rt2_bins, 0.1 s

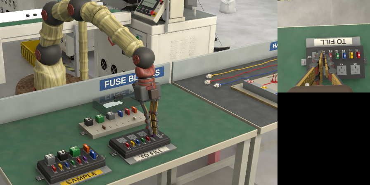R 751 264 70, 23 6 -97, 24 -97 0, 4. Base. Camera 2072 -308 848, -85 33 -40, 35 93 2

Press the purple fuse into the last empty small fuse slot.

0 128 128 125 128 128 128 255 128 128 128
